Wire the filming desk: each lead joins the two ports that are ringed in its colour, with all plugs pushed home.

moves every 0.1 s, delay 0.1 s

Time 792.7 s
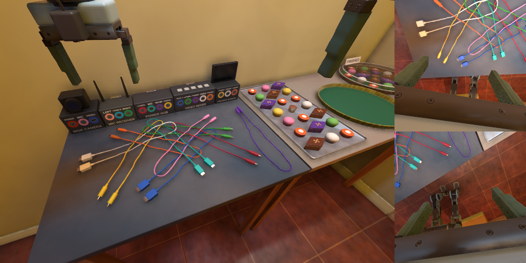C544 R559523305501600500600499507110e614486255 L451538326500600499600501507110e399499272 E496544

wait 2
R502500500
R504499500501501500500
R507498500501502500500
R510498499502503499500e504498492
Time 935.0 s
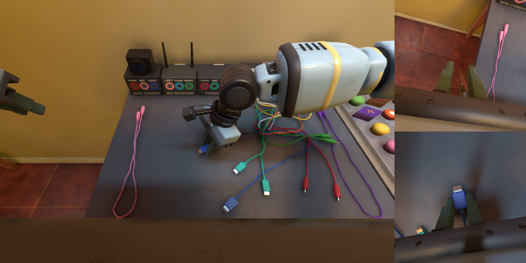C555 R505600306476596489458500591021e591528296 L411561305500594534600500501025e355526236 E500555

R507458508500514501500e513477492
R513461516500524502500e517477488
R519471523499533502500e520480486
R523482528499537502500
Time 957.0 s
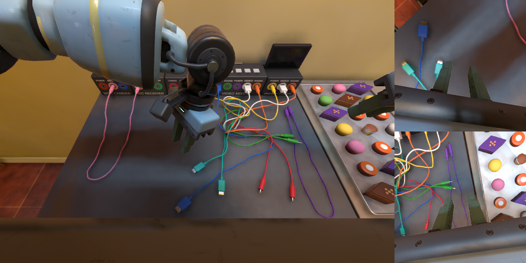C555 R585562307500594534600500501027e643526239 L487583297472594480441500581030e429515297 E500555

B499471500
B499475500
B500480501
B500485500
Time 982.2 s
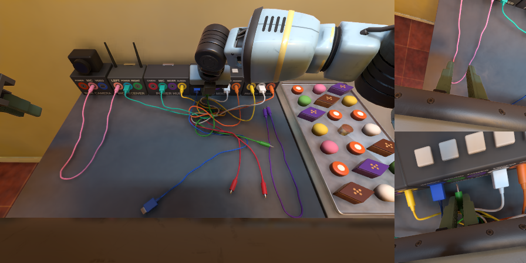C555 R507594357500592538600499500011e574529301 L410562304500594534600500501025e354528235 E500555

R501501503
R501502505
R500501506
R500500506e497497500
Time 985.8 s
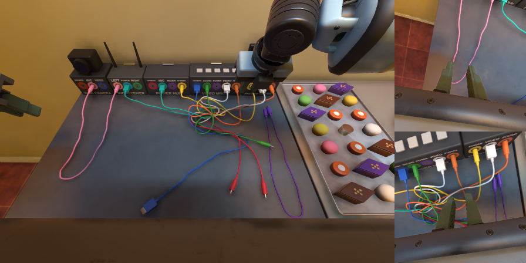C555 R540574336500593537600500500019e609517284 L410561304500594534600500501025e355528235 E500555

R549487467e545501460
R549487467e542505457
R549486467e539506453
R550487467498500500500
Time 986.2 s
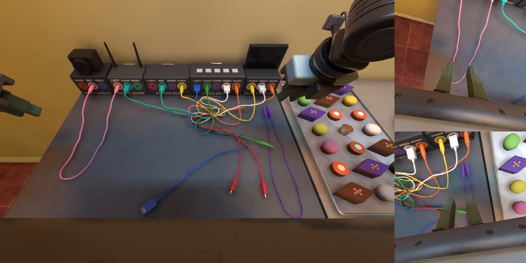C555 R560568322499593536600501501019e628518265 L410562304500594534600500501025e354528235 E500555

R549487468
R546489470
R541490473499500499500 L501500501
R531492480 L506502505500499500500
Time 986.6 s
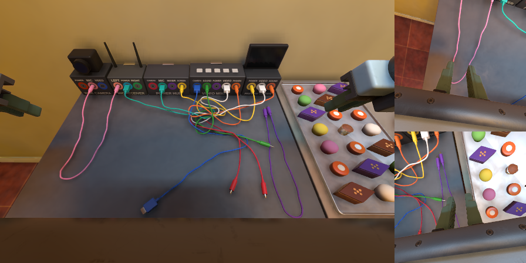C555 R581563309499594535600501501019e640525244 L410562305500594534600500501025e354528235 E500555

R520495487 L514504510500498500500
R510498494 L526507517500493500500
L537509522500487500500
L544512518500478499500e528479554
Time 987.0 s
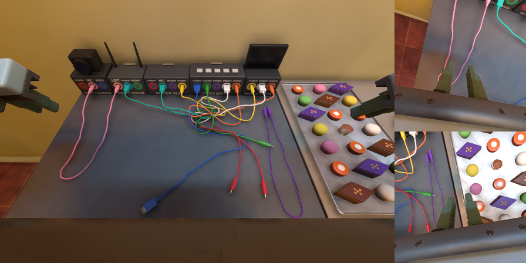C555 R585562306499594535600500501019e642528238 L420564311496594534599500512025e360523249 E500555

L546513509500471499500e536477555
L545512498500466500500e541479553
L543511490500464499500e546484549
L543511487501464499500e548486544
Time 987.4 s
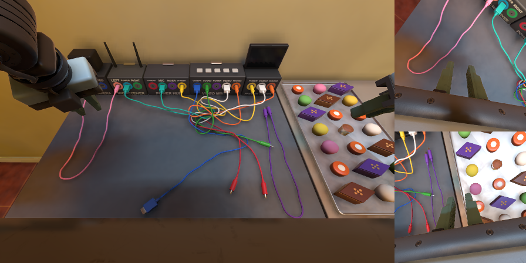C555 R585562306500594534600500501019e642528238 L441570311479594527579500561025e376515272 E500555

L542511486501464499500e551490540
L543512485500463499500e552491535
L543512485499463499500
L543511485500463499500
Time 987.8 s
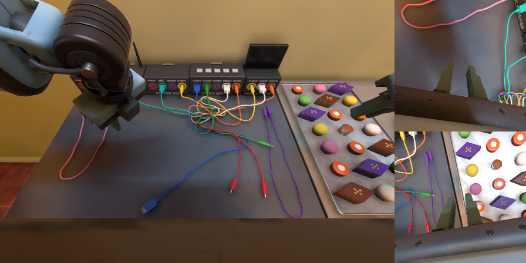C555 R585562306500594534600500501019e642528238 L457575305469594514542500591025e399511287 E500555

L544511484500464499500
L544512484500464499500
L545512485500463499500e545504513
L545511485500463499500
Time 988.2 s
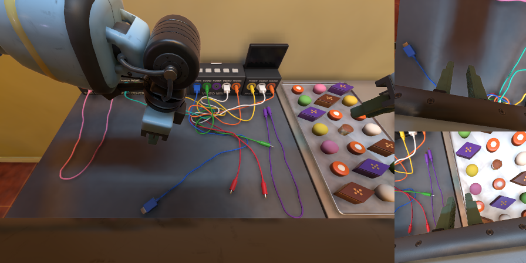C555 R585562306500594534600500501019e642528238 L476579299466594496490500599025e419513295 E500555

L545511485500464499500
R500500500 L545512485500464499500
L546512485500464500500
L549512484500464500500
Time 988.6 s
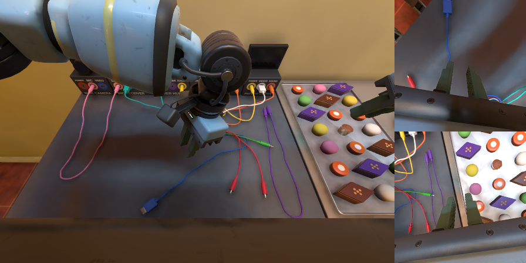C555 R585562306500594534600500501019e642528238 L496584293472594479440500580025e436517298 E500555

L552513484500465499500e536509500
L551512485500472499500e535506497
L548512486500481499500
L537510490500490500500
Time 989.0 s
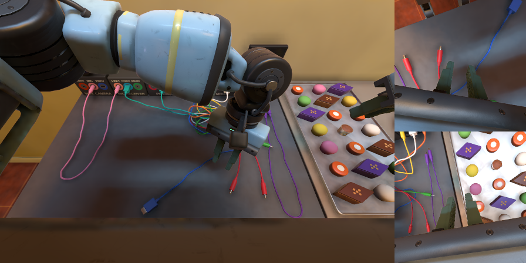C555 R585562306500594534600500501019e642528238 L520590285483594470412500548025e452520297 E500555

L525505493500496500500
L512503497
hold
L500500500500500499500
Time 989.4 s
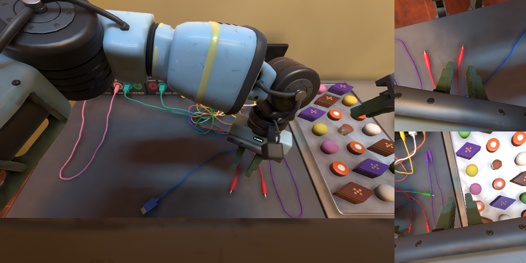C555 R585562306500594534600500501019e642528238 L524591284484594469411500546025e458522296 E500555

L499500500
L499501500
L498507497
L496514494
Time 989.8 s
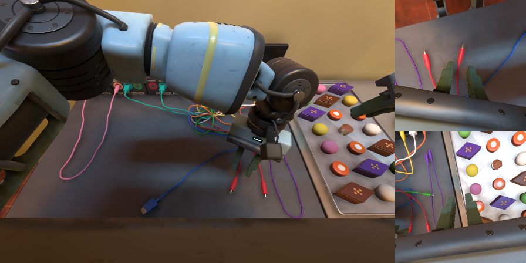C555 R585562306500594534600500501019e642528238 L524592284484594469411500546025e457523297 E500555

L494522491
L494527490
L495524491501501500500
L497516494
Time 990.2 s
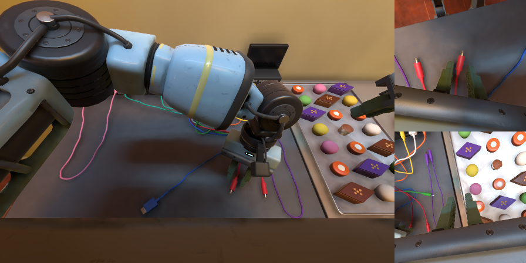C555 R585562306500594534600500501019e642528238 L522602280484594470411500546025e457527297 E500555

L499508497
hold
hold
L500500500499500500475
hold
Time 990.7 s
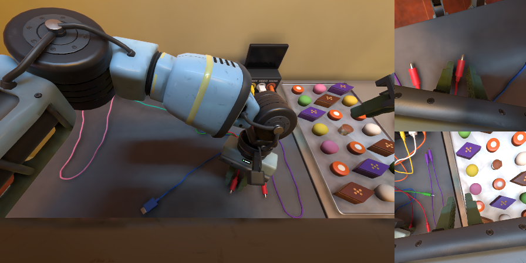C555 R585562306500594534600500501019e642528238 L521604279484594470412500547025e457528298 E500555

hold
hold
hold
hold
L500493500
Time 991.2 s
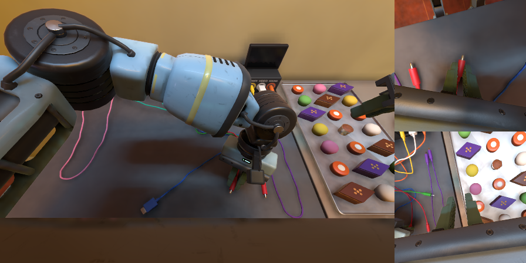C555 R585562306500594534600500501019e642528238 L521604279484594469412500547011e457528298 E500555

L500483500
L499469500501502500500
L497459502500506500500
L491454508500514500500
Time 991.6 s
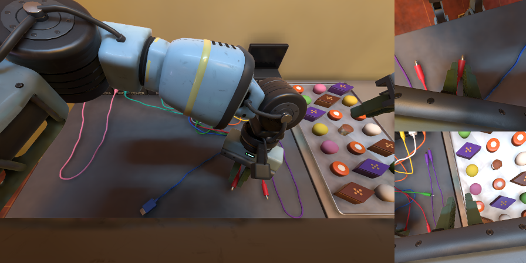C555 R585562306500594534600500501019e642528238 L520590280483594471415500552011e455522297 E500555

L485456515500522500500
L477467523500529500500
L471479529500534501500
L468490533500535501500
